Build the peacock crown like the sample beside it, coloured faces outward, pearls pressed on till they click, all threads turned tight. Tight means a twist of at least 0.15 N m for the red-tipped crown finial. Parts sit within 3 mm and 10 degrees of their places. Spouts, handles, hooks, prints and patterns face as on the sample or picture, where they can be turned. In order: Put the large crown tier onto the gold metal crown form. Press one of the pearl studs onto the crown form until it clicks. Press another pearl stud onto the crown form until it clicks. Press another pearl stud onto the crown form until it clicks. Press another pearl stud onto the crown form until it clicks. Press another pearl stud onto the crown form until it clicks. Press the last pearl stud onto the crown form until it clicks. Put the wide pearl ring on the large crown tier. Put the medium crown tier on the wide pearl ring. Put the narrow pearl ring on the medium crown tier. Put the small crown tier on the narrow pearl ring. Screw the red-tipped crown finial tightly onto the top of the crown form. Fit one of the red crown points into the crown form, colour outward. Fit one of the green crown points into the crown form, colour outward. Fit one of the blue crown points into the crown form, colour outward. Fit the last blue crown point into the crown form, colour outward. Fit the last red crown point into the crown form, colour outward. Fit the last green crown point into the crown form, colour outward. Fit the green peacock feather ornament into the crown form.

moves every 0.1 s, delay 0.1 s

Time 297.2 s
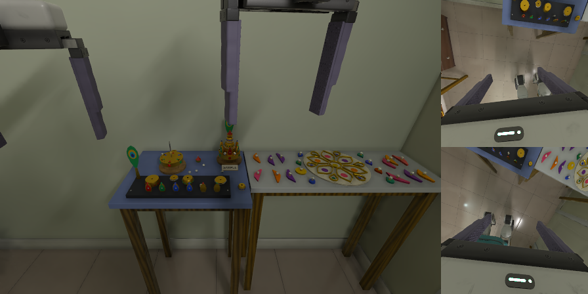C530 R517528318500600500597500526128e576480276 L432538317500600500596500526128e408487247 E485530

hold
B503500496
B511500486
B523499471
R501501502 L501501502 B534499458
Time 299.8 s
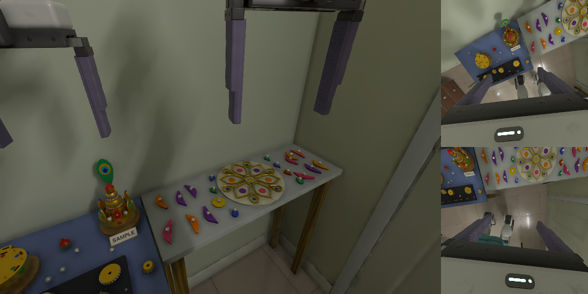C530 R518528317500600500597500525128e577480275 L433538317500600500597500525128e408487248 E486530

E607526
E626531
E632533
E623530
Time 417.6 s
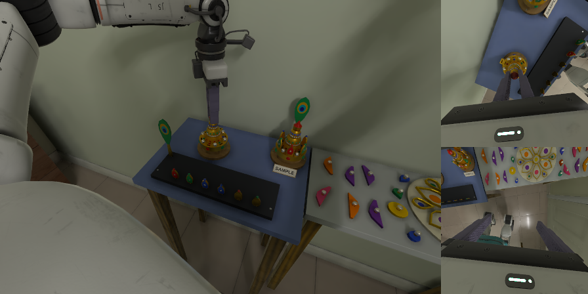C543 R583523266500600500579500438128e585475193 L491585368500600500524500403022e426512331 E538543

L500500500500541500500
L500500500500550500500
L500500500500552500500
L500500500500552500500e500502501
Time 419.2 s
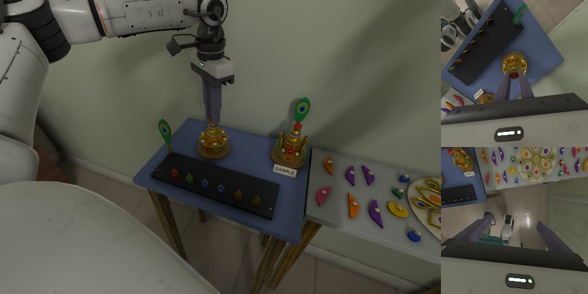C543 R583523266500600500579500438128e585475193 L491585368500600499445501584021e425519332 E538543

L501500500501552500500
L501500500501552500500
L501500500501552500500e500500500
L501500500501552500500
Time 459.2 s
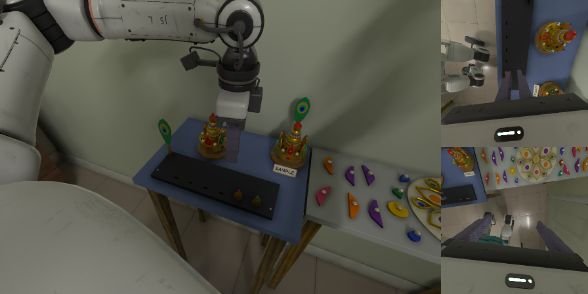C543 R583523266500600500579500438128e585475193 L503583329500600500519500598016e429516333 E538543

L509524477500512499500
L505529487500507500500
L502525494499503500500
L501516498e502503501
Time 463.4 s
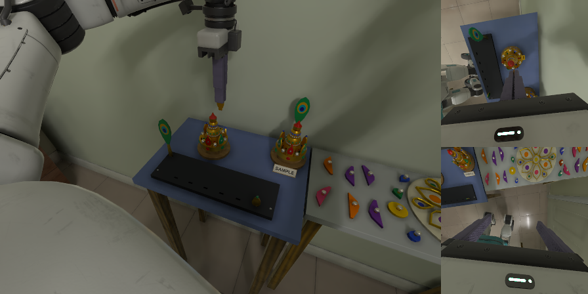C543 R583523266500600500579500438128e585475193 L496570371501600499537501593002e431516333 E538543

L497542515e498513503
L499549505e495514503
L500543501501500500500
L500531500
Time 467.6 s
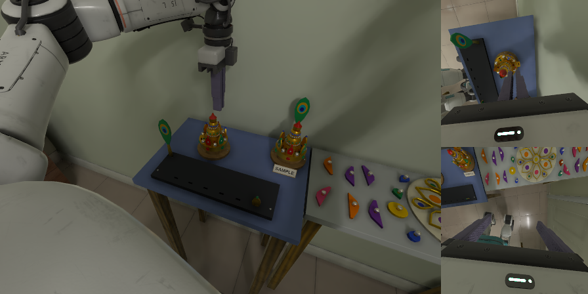C543 R583523266500600500579500438128e585475193 L496578374501600500537500593012e432520335 E538543

L515500459
L517513454
L517517454
L517518455
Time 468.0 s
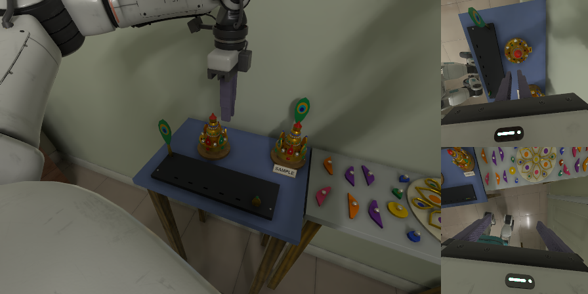C543 R583523266500600500579500438128e585475193 L502578356500600501537499593016e431517333 E538543

L517518455
L517519454e511498501
L517518454
L517517454
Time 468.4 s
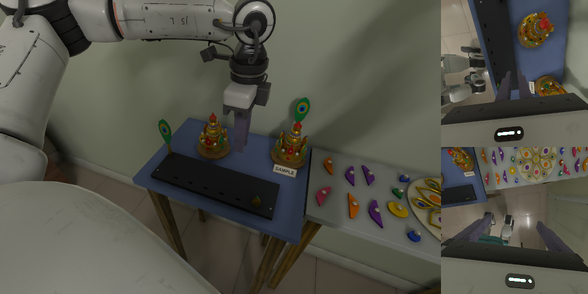C543 R583523266500600500579500438128e585475193 L510586336500600501537499593016e434517334 E538543

L517518455
L515517460
L512516467
L507514480
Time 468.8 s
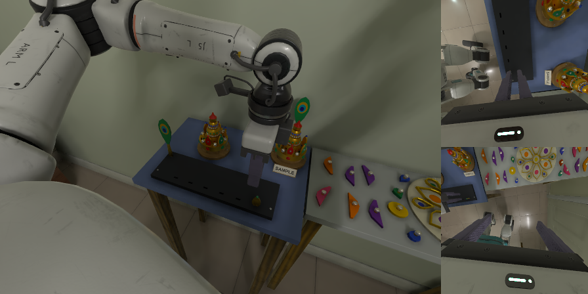C543 R583523266500600500579500438128e584475193 L517593317500600501537499593016e443517335 E538543

L503512492
L501507498
hold
hold
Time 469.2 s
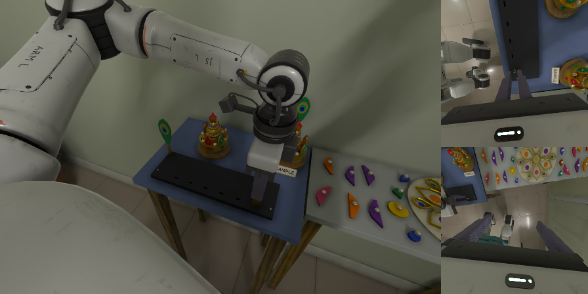C543 R583523266500600500579500438128e584475193 L518598314500600500537500593016e447518335 E538543

hold
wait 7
L500505501e501499500
L500511501e503501500
L500515500
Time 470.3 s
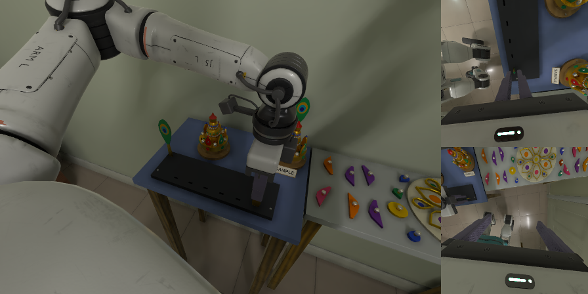C543 R583523266500600500579500438128e585475193 L518599314500600500537500593016e447518335 E538543

L500516500500501500500
L500512500
L500507500
hold
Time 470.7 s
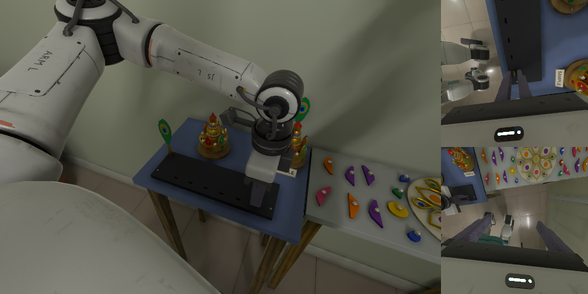C543 R583523266500600500579500438128e585475193 L518605314500600500538500593016e448520336 E538543

hold
L500500500500500500484
hold
hold
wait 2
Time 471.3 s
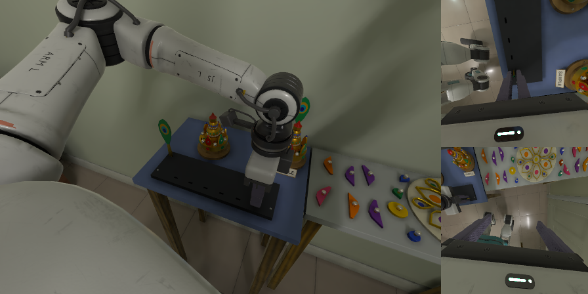C543 R583523266500600500579500438128e585475193 L518605314500600500538500593013e449521336 E538543

hold
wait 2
L500493501
L499485502500498500500
L496477507500493500500
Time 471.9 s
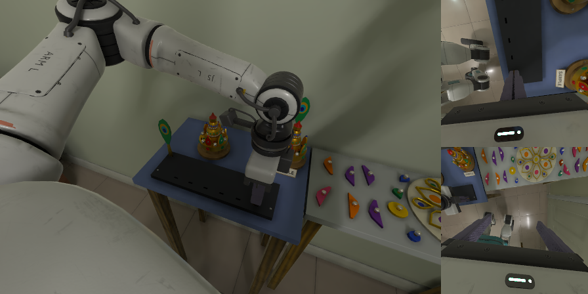C543 R583523266500600500579500438128e585475193 L518604314500600500538500593002e448520336 E538543

L491472513500485500500
L484475522500474500500
L479482530500466500500
L477486533500463500500e472495495
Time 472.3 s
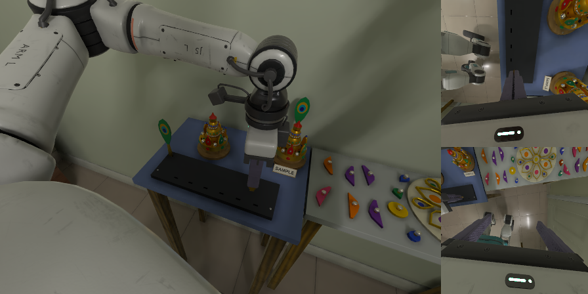C543 R583523266500600500579500438128e585475193 L515594318500600500521500598002e441517335 E538543

L477486533500462501500
L477485533501462501500
L477486534501462501500
L477485534500462500500
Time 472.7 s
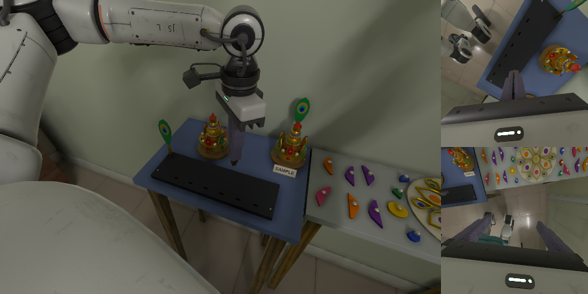C543 R583523266500600500579500438128e585475193 L504587334500600500458500591002e428516333 E538543

L477485533500462500500
L477486534501463501500e487496494
L477486534500463501500
L478486533500462500500
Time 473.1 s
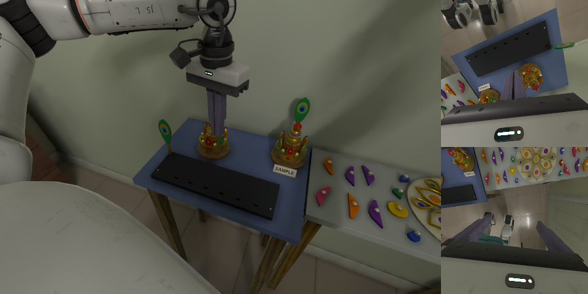C543 R583523266500600500579500438128e585475193 L493580350500600500414500552002e421516330 E538543

L478491532501463501500
L480508528501468501500
L485526523501475500500
L491535513500486500500
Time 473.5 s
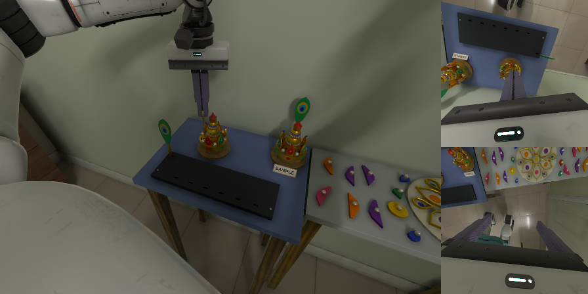C543 R583523266500600500579500438128e585475193 L485577362500600500400500505002e417517329 E538543

L497534504500495500500
L500525500e499505501
L501515500
L501507500
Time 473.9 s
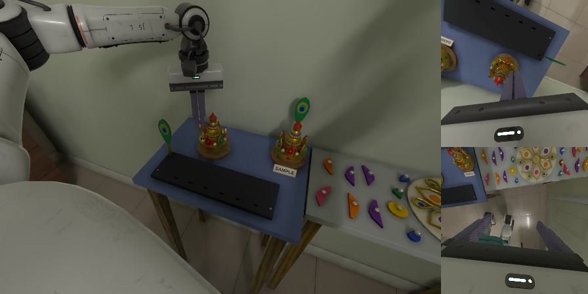C543 R583523266500600500579500438128e585475193 L481592367500600500401500486002e416521330 E538543

hold
hold
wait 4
L500501500
L500503500
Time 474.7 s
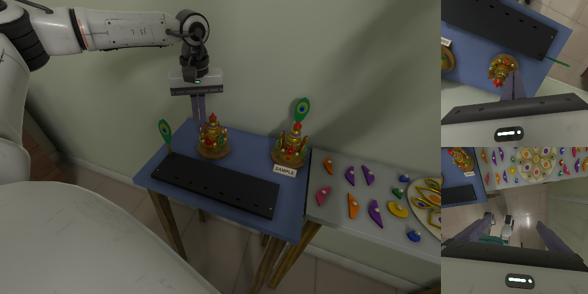C543 R583523266500600500579500438128e585475193 L482594367500600500401500486002e416522330 E538543

L500504499
L500503500
L500502500
hold
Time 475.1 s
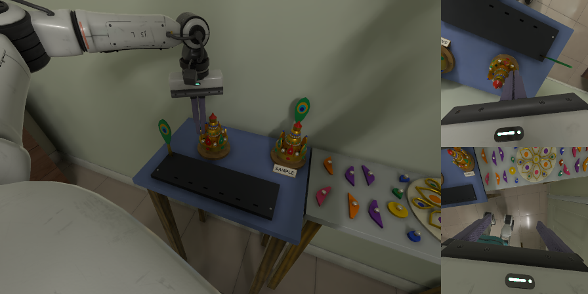C543 R583523266500600500579500438128e585475193 L482595367500600500401500486002e416522330 E538543

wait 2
L500501500
L500503500
L500505500
L500504500
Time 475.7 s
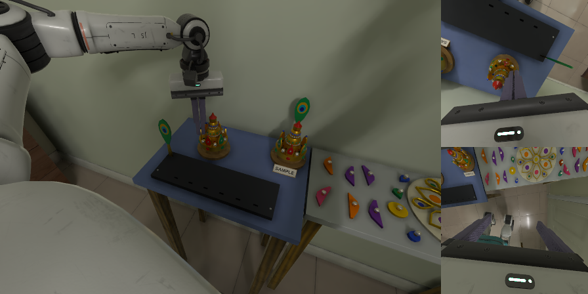C543 R583523266500600500579500438128e585475193 L482596367500600500401500486002e416522330 E538543

L500502500
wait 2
L500500500500500500510
L500500500500500500507
hold
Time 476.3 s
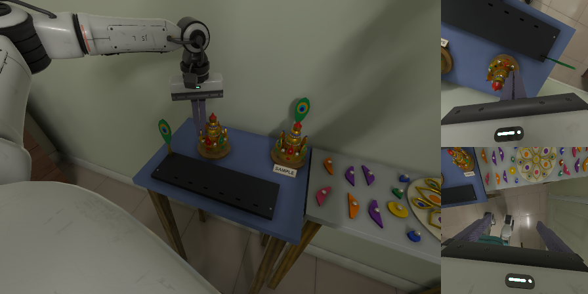C543 R583523266500600500579500438128e585475193 L482597367500600500401500486002e416523330 E538543

hold
hold
hold
hold
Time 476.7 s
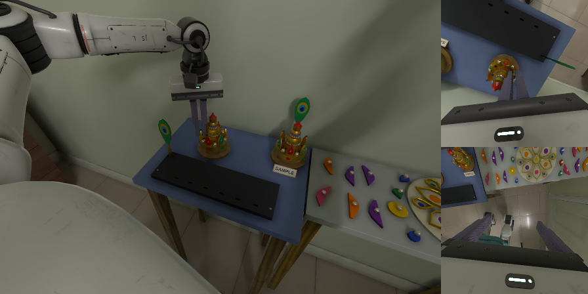C543 R583523266500600500579500438128e585475193 L482597367500600500401500486008e416523330 E538543

hold
L500494500
L500486500
L500474500
L498465499500497500521
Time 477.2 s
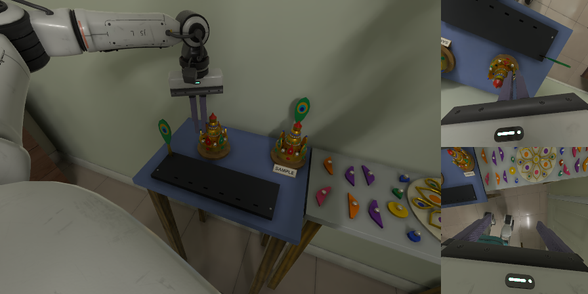C543 R583523266500600500579500438128e585475193 L481593367500600500401500486008e416522330 E538543

L489465495500485501500
L479471491500473501500
L474478488500467500500e476499487
L472483487500464500500
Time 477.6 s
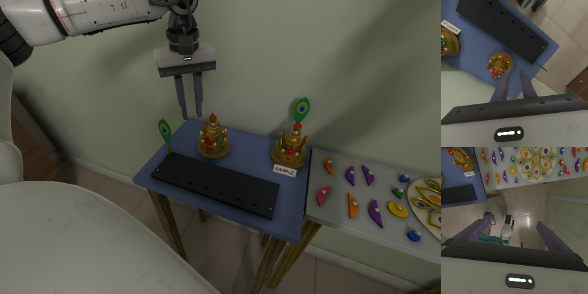C543 R583523266500600500579500438128e585475193 L477580365500600500406500465029e412519327 E538543

L472485487499463500500
L473486488499464500500
L476489489499469501500
L480492491500474501500
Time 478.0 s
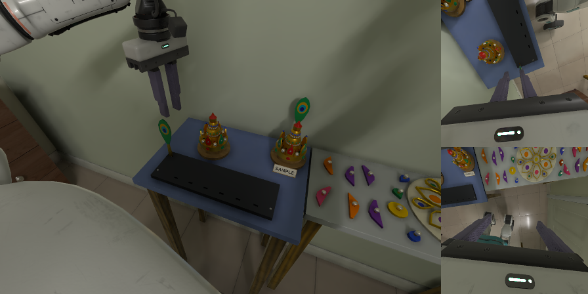C543 R583523266500600500579500438128e585475193 L464573359501600500439501421029e401523321 E538543

L487499495500484501500
L494506498499493500500
L499507499
hold
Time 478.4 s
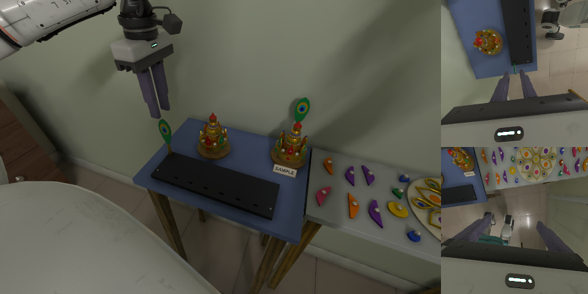C543 R583523266500600500579500438128e585475193 L458572356500600500462500407029e397526319 E538543

hold
hold
hold
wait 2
L500508499
